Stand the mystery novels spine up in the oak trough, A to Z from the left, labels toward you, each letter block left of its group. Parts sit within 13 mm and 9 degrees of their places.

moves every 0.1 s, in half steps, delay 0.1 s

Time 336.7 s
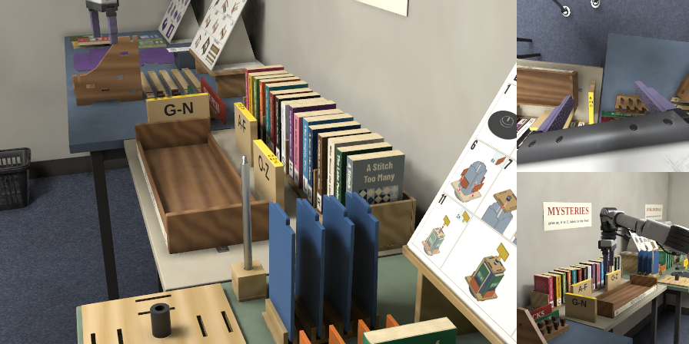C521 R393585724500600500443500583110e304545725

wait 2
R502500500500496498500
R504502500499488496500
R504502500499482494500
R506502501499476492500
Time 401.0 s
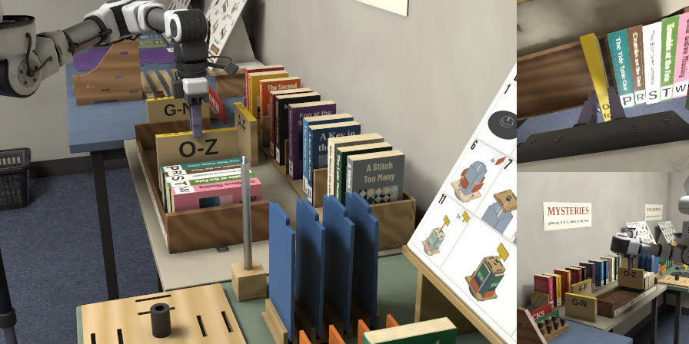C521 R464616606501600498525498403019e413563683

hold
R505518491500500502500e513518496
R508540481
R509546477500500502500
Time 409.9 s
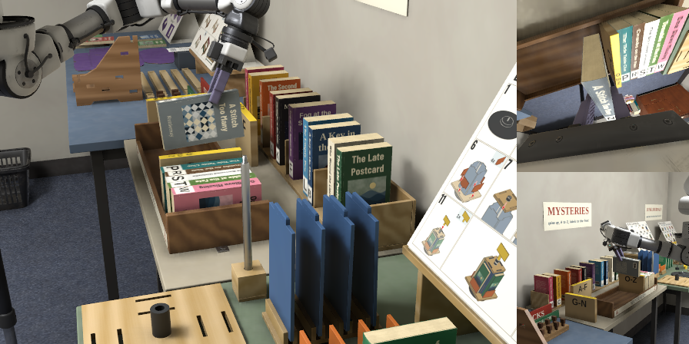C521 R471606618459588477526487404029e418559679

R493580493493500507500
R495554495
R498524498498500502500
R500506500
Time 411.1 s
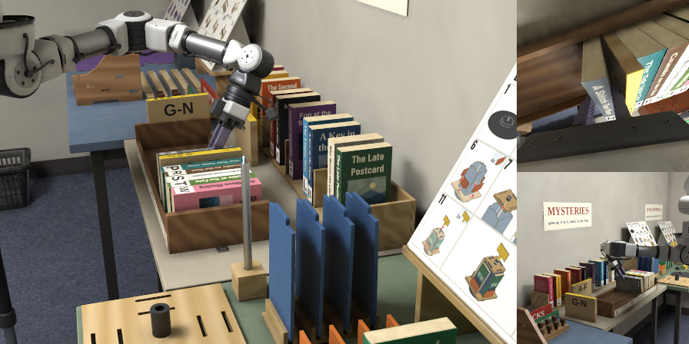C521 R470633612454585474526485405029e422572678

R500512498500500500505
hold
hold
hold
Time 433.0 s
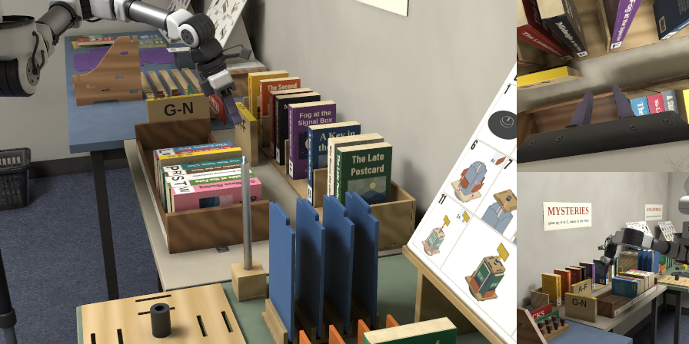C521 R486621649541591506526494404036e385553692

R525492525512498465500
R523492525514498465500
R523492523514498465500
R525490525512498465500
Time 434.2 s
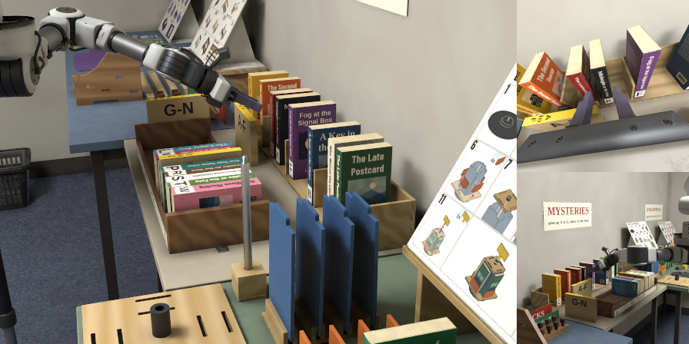C521 R497616661583551523526501404036e375571697

hold
hold
hold
R500502500
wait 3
R522514505500500498500
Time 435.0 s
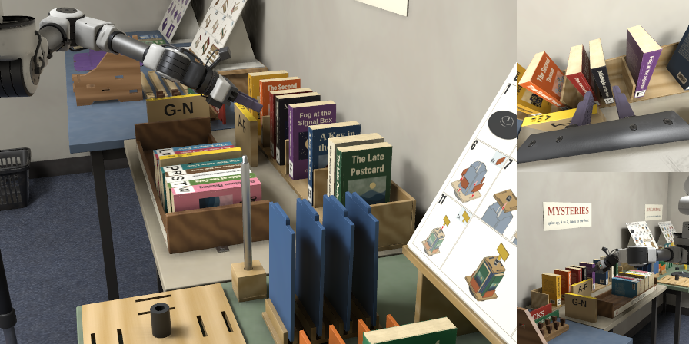C521 R497616661583551523526501404036e375571697

R545526512
R557534515500500498500e541530497
R555532515500498498497e545524493
R547528514
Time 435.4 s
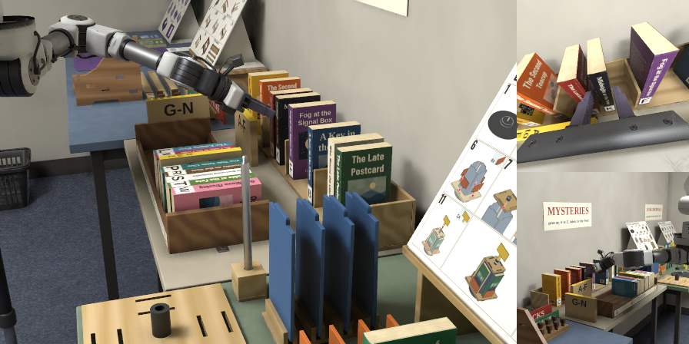C521 R508623663584550524527501404036e383577696

R539522511
R521514507
hold
hold
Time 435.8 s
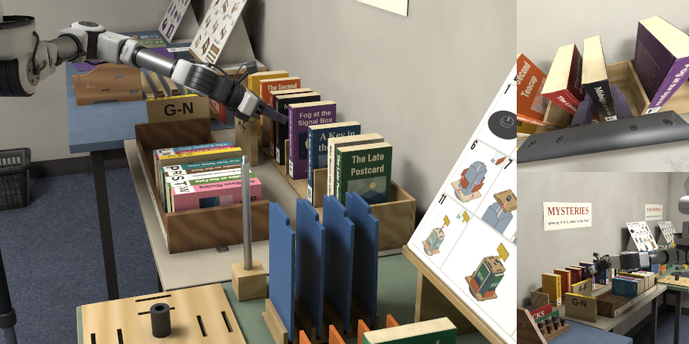C521 R513626665584549524527501404033e387580695

R500500500500500500488
hold
hold
hold
R500474500497500506500
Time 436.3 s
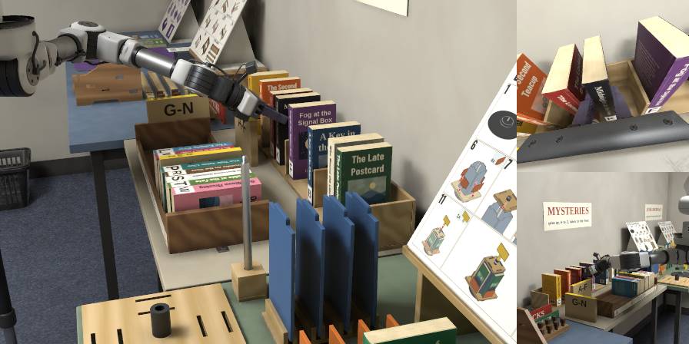C521 R513626665584549524527501404031e387580695

R500446500497500510500e504426497
R498414500498502514500e503394490
R496396500496500518500e502388482
R494388497496500520500e499394478
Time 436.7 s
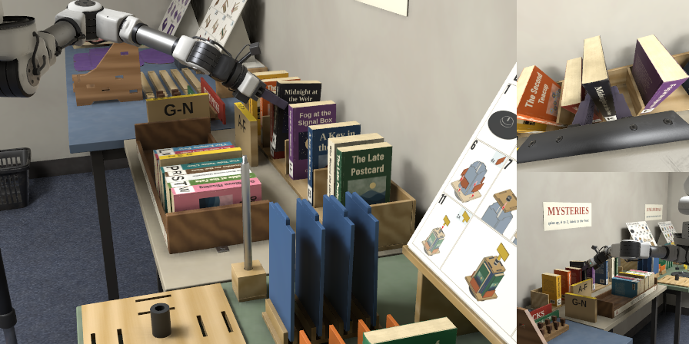C521 R513611665577560522527500404031e388560693

R492392497495500522500e500432482
R485412494493500527500e506464487
R475436493490500533500e515488492
R471454492490500535500e519488490
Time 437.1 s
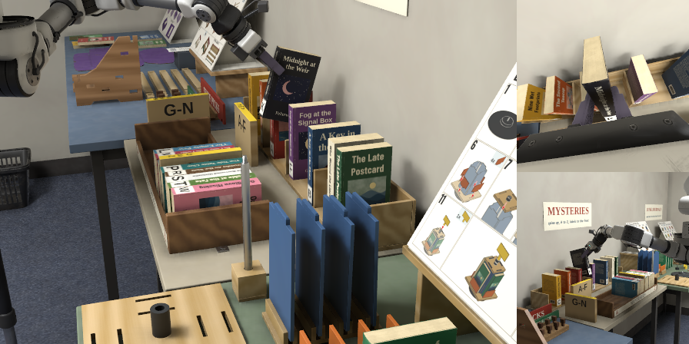C521 R509592664562576518527501404031e390549689

R469462492492500535500
R467466490492500535500e526482485
R465472490490500535500e531504492
R461486487488500535500e529510493
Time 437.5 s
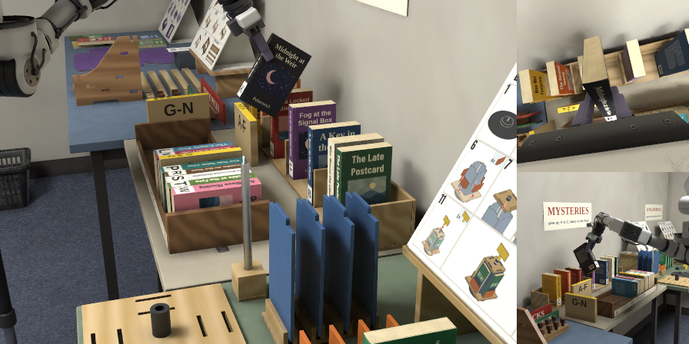C521 R502585661539591511527500404031e395546687

R458502485487500537500
R452518480487500537500
R449536476486502535500
R445554473484502534500
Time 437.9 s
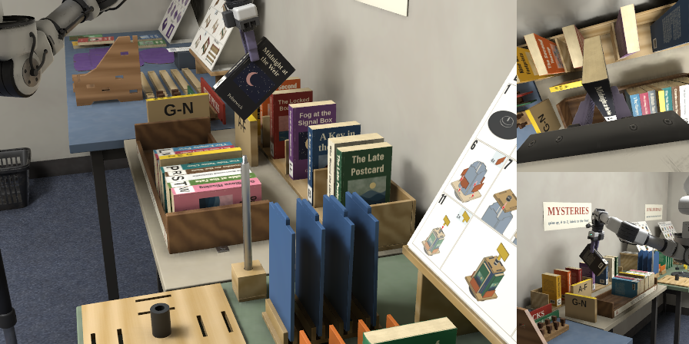C521 R492588656513599501526497403031e400548685

R443566471484502534500e507522505
R441570469483502536500e507524505
R440568466483502536500
R442566467482504534500
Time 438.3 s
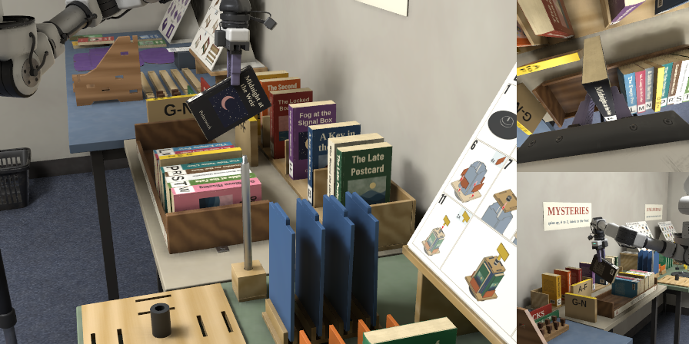C521 R479603650487598488526492404031e402553686

R441566469482504534500
R441564469484504534500e509538505
R445560469484504532500e510516499
R457546475487504527500e510508497
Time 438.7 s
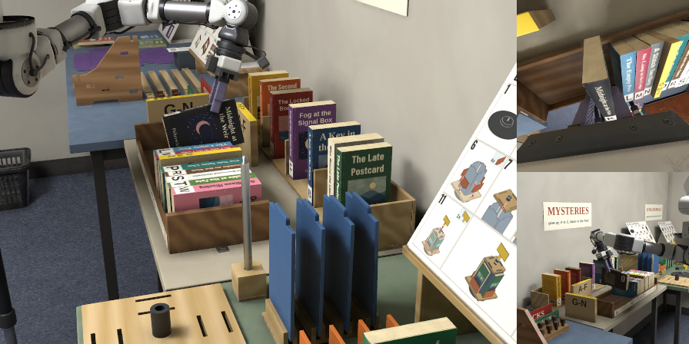C521 R467617643463590477526486404031e404561688

R472530484492504517500
R485514492495502509500
hold
hold
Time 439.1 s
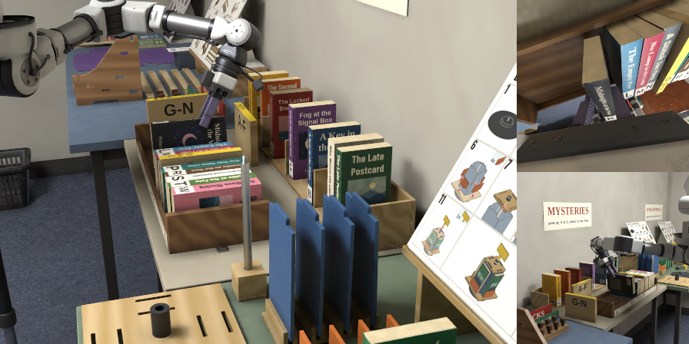C521 R463622640456586474525484405031e405563688

hold
hold
R503518490
R504540480500500502500
R505544476
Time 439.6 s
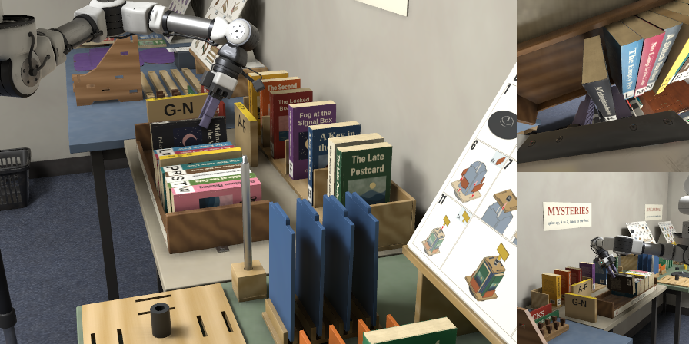C521 R463624639456586474526484405031e406565687

R506536481
R503528488
R500522496502500500510
R498512498500500500505
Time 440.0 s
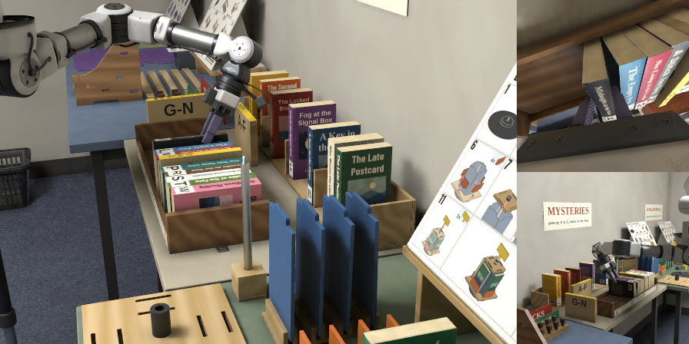C521 R464632636455586474526485405031e408568687

hold
hold
hold
hold
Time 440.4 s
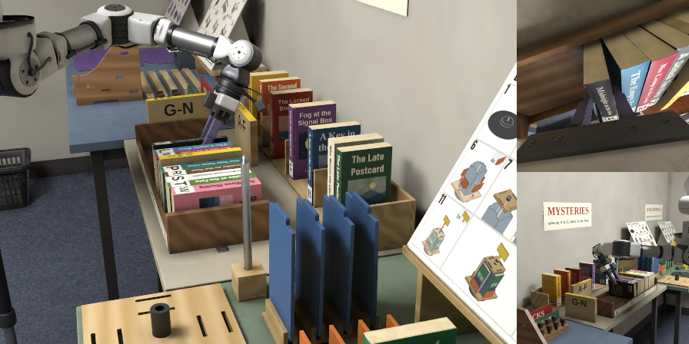C521 R464633636455586474526485405036e408569687

hold
hold
R500478504
R499456510
R502450518503500494500
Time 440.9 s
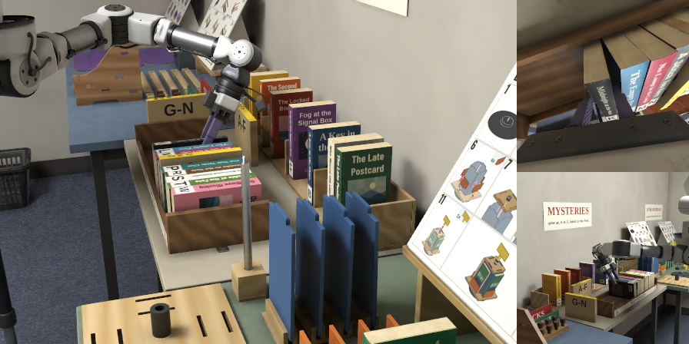C521 R464630636455586474526485405036e408566687

R505458525506498487500
R512476536509496477500
R518492547512494469500
R522500551512496465500
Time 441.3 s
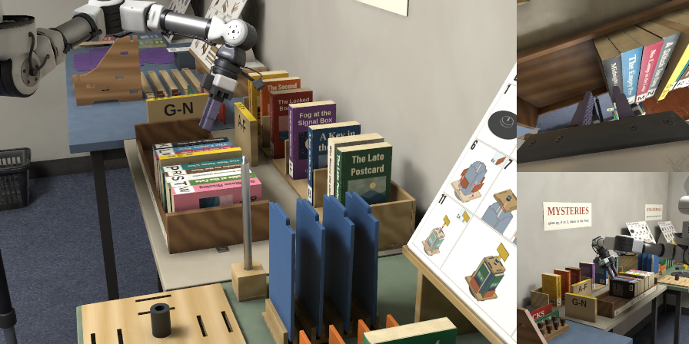C521 R466623643467592478526486404036e400561689

R522500553515496464500
R522498553515494464500
R520498553515494464500
R522498551515496464500
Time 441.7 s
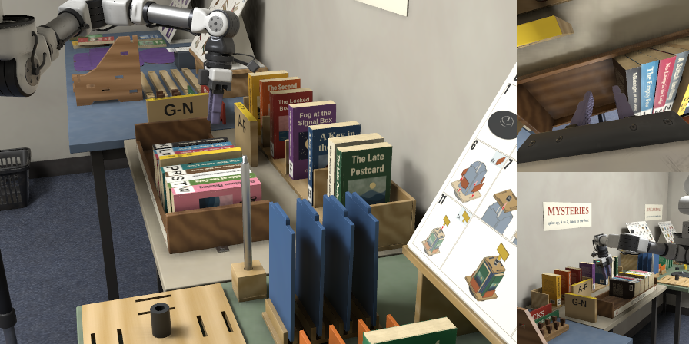C521 R471623654493599487526489404036e388558693

R522496551515496464500
R522496553513496463500
R520496553513498463500
R520494553515498464500
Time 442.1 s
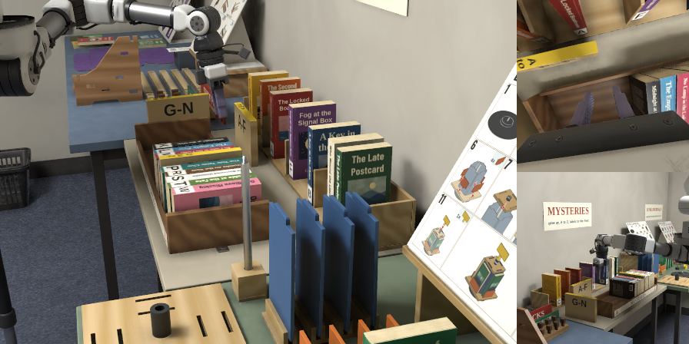C521 R475622666520598497526492404036e376559695

R522492553515496464500
R522492553515496464500
R520492551515498462500
R520492551515498462500
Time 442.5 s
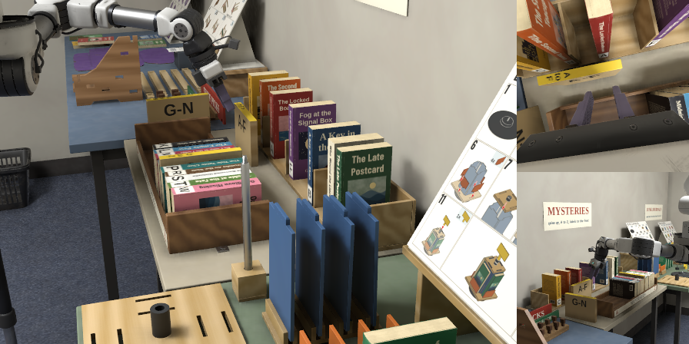C521 R480621677546589508526495404036e364563696

R520492553515498464500
R520492553513498463500
R520490553513500463500
R518488551515500464500
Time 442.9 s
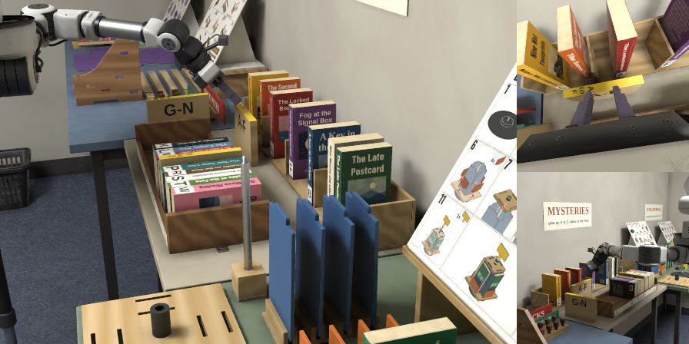C521 R484619688568571517526498404036e355573697

R516488548514498465500
R511492538511498473500
R509494527506500481500
R504496515503500488500
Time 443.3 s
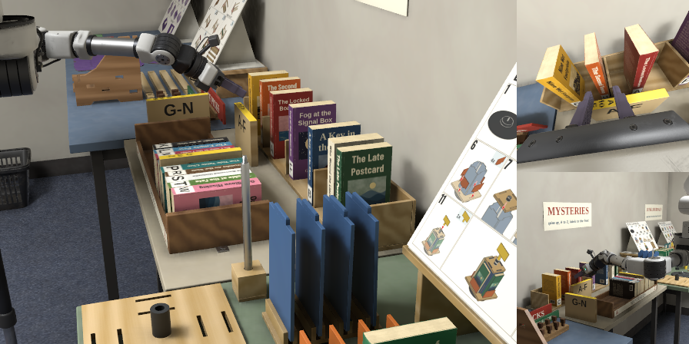C521 R487617697581553523527501404036e349584696

hold
hold
hold
R521514507
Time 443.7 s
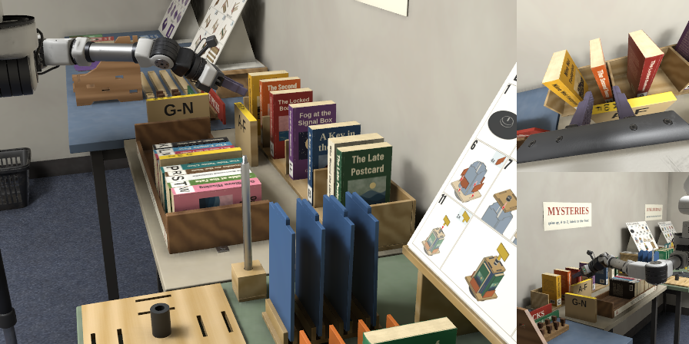C521 R487616698583550523527501404036e349586695

R545528514
R557536515500502500500
R555534515500502500494e554514505
R547528512e550514502
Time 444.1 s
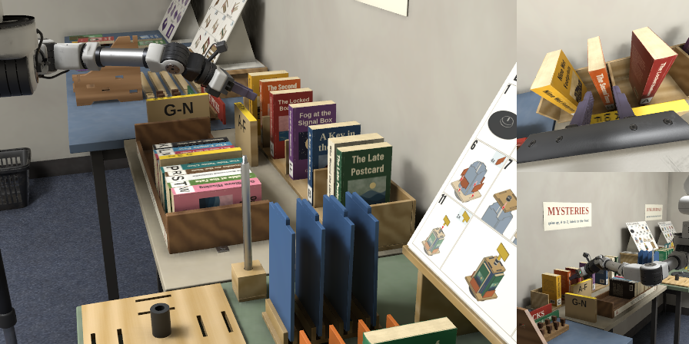C521 R497622701583550523526501403036e359590696

R539522509e538512501
R521514507
R506504503
hold
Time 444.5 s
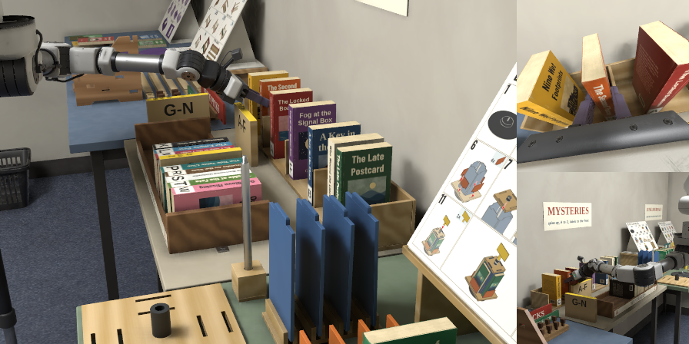C521 R503626703583550522526501403030e364592696

R500498500500500500487
hold
hold
hold
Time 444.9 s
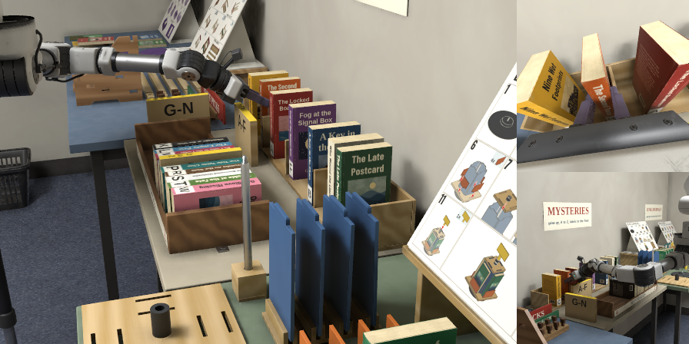C521 R503626703583550522526501403028e364592696

R500476500500500504500
R498448500497500510500
R498418500496500514500
R496402500496500516500
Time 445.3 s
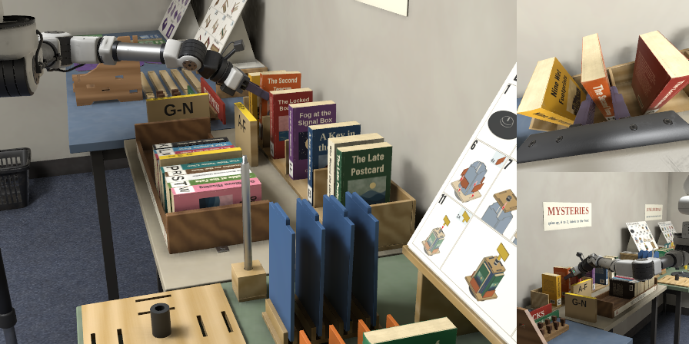C521 R503617703580557521526500403028e366580698

R496394498496500520500
R492396497495500522500
R484412496495500528500
R476434495492500531500
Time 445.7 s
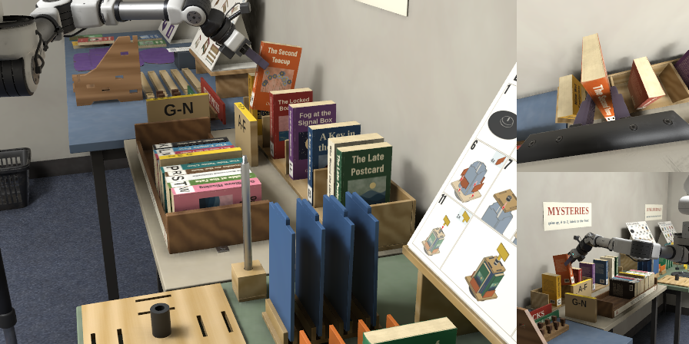C521 R501596702568571518525501403028e371559695

R473452493492500533500
R469464492492500535500
R467468492492498535500
R467470490492498535500
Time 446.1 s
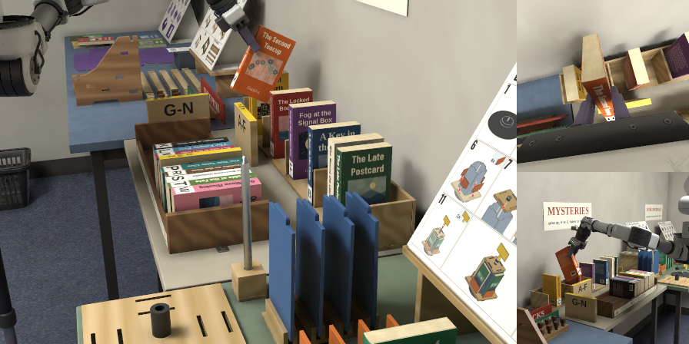C521 R494587700547588513525501403028e377548692

R466478484490500535500e535490490
R462492477490500535500e535502494
R458510467488500535500
R453522456488500535500
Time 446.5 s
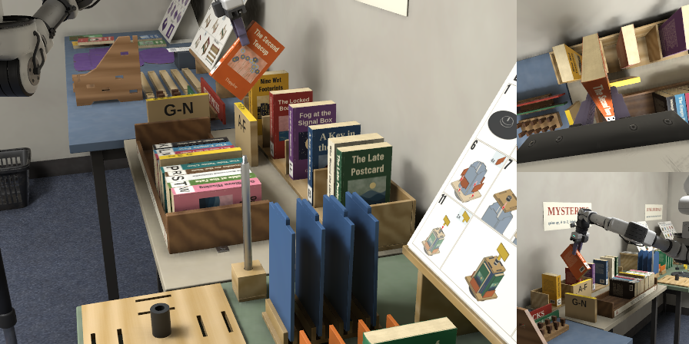C521 R486585694522597505525499403028e384546690

R450536446488500535500
R449548437486500535500
R446556431486500535500
R444558429485500536500
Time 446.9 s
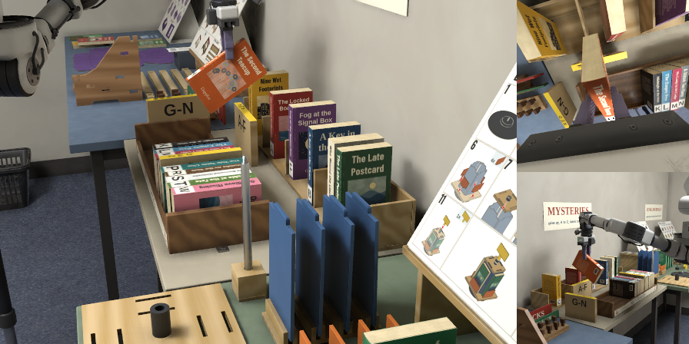C521 R476594681497600495525496403028e387547689

R447556427485502536500e518514500
R449558427484502534500e518510498
R451560425484502534500e522520501
R455562424484502532500
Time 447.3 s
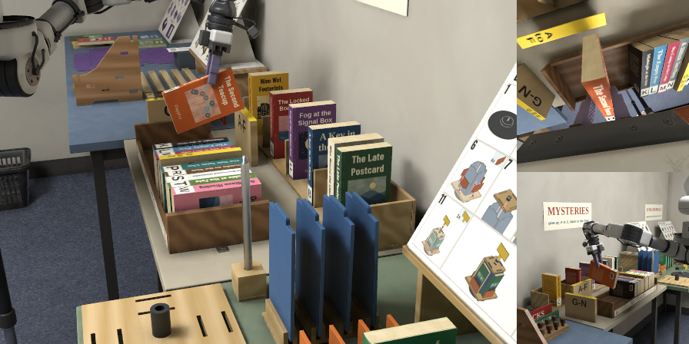C521 R465606665472595484525491404028e392550689

R469566424484502528500
R485564426485502522500
R495552441488502515500
R501536460493502509500
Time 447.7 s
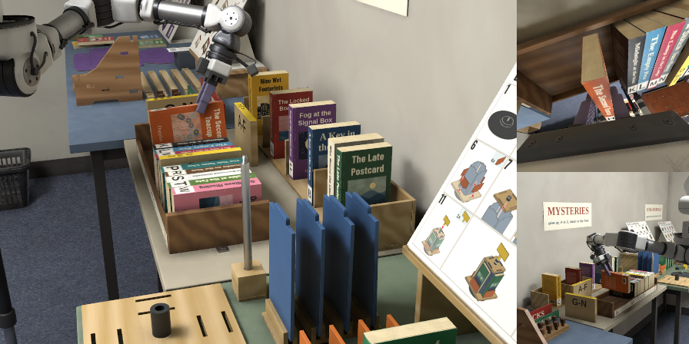C521 R460619650457587475526485404028e399559689

R502516480
R501504494
hold
hold
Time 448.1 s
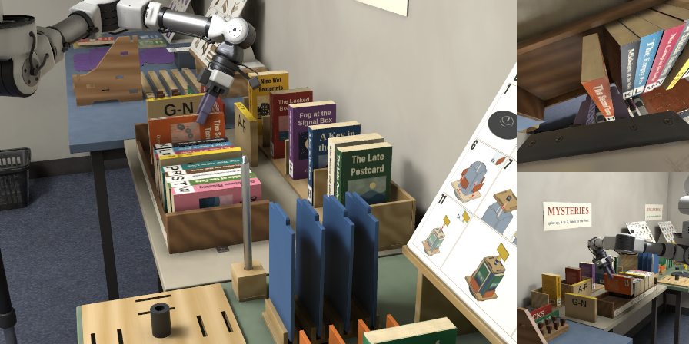C521 R461622647455586474525485404028e401560689

R503520490498500502500
R504540480496500501500
R505546478
R502538482
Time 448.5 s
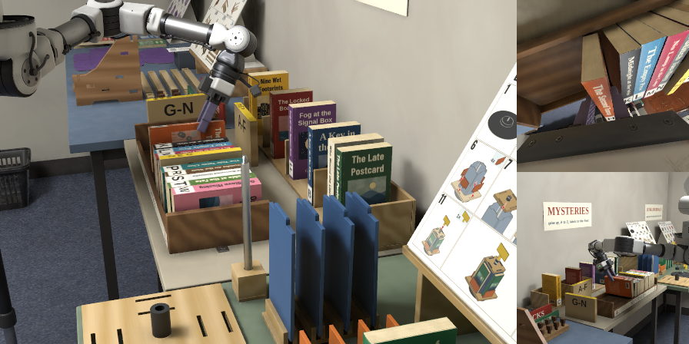C521 R461629644455585473525483405028e403564689

R501528488
R501522494500500500510
R500512498500500500504
hold
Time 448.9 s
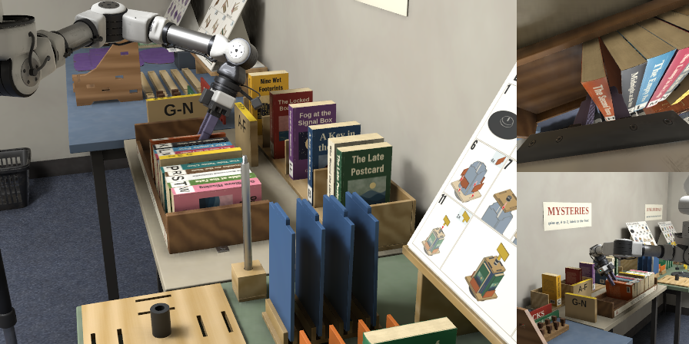C521 R461633643455585473525484405030e404567689

hold
hold
hold
hold
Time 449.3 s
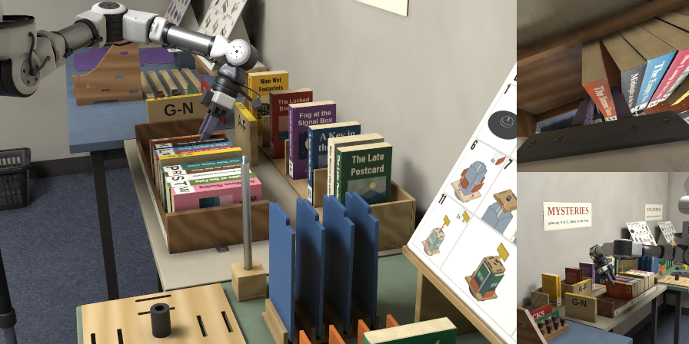C521 R462634643455585473525483405032e404567688

hold
hold
R500478504
R499456506500500500511
R506450497503498494500
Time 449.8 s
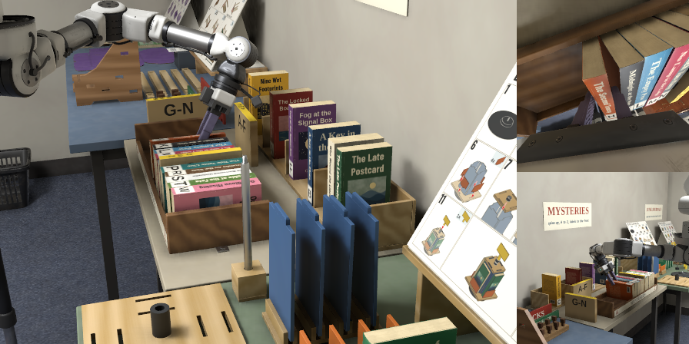C521 R461629643455585473525483405032e403565688

R518458484506498487500
R535476464509496477500
R547492447512494467500
R552498440513494463500
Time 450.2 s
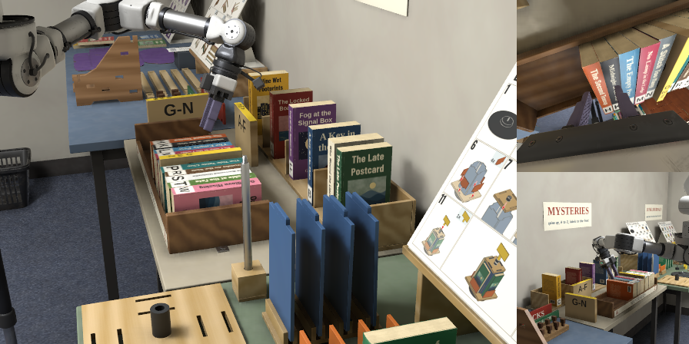C521 R468623636470593478526485404043e404559687

R554498438513494463500
R554498438515494464500
R554498438515494464500
R554496438513496463500
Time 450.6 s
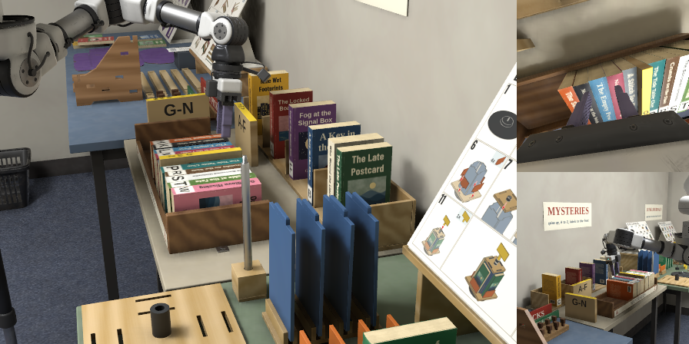C521 R480623623497599487526489404043e409553683

R554496440513496463500
R554496440515496464500e536484470
R554496440515496462500e542506473
R554494440515496462500e546504467
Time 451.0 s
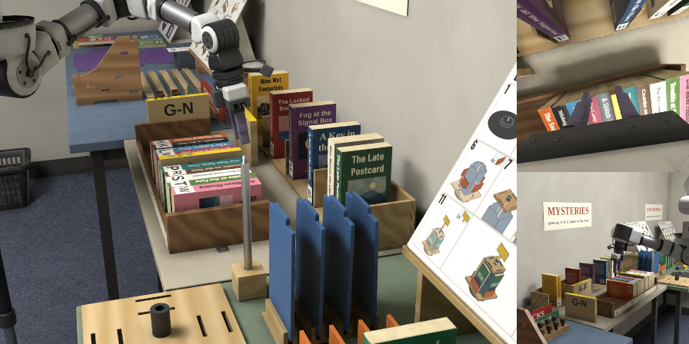C521 R491622610524597498526492404043e417551677

R554492440515496464500e549494460
R554492440515498464500e553510460
R554494440513498463500e556522456
R554494440513498463500
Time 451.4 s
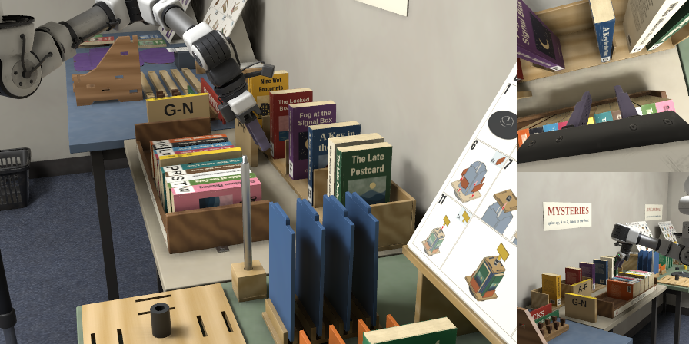C521 R503621597549587508526495404043e428552668

R552490440515498462500
R552488440515498462500
R552490440515498464500
R550490440515498464500
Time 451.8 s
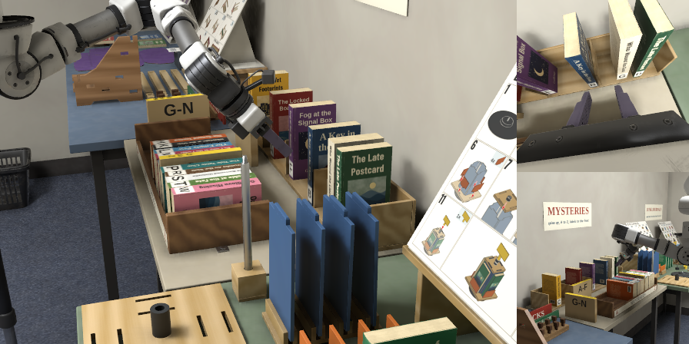C521 R514618584570569517526498403043e439553654

R545490443514500465500
R538490456512500471500
R526494471508500481500
R512496485503500490500
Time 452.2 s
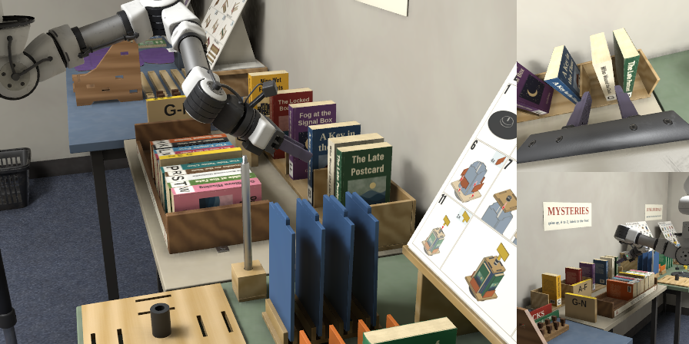C521 R522616574583551522526500403043e447555641

R505500495500500496500
hold
hold
R521514507
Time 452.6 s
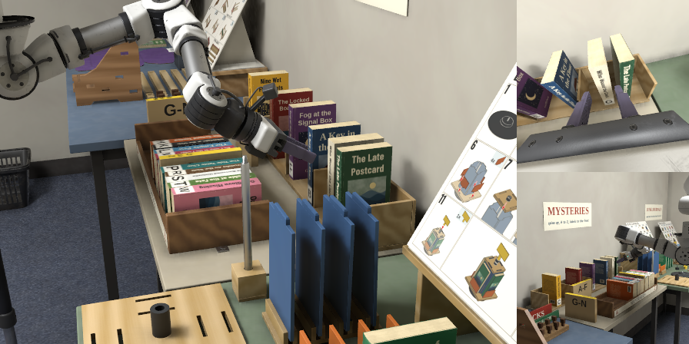C521 R523616573584550523526500403043e447556640

R543526513502498500500e507514493
R553534515e509520489
R553532513500500500496e509524491
R547528514e506524497
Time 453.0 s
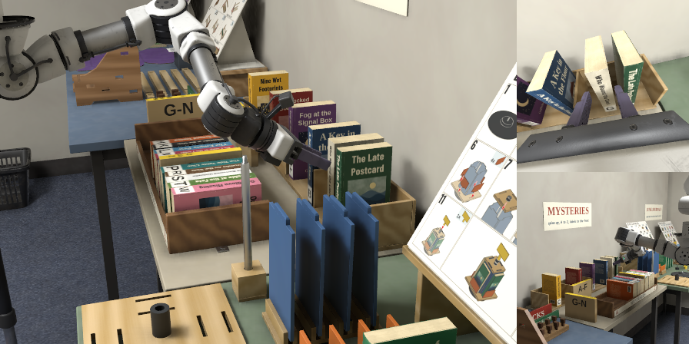C521 R533623576584550524527501404043e449560638

R537524511e507520493
R522514505
hold
hold
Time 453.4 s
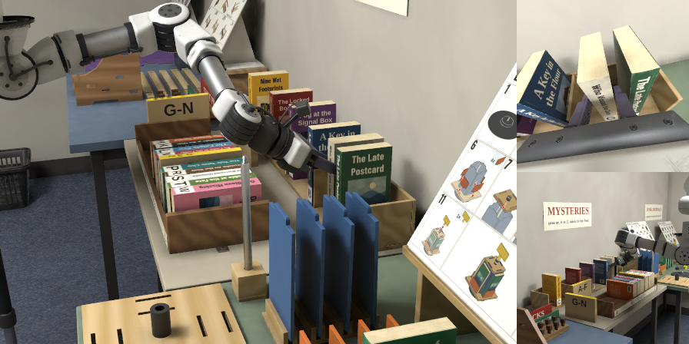C521 R538626577584550523527501404039e450563638

R500498502500500500488
hold
hold
R500500500
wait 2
R496474500499500506500
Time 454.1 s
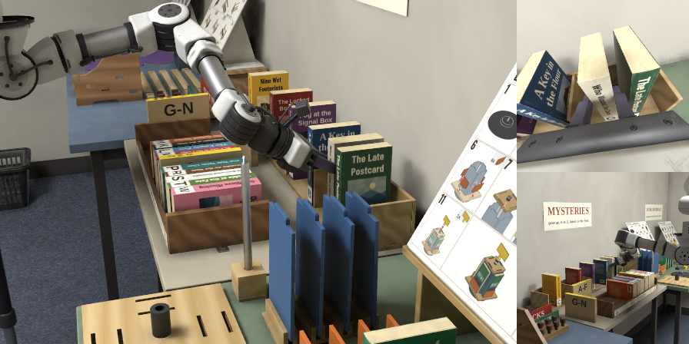C521 R538626577584550523526501404036e450563638

R488446497496500514500
R479416493494500519500
R471406492493500525500
R465414490492500531500
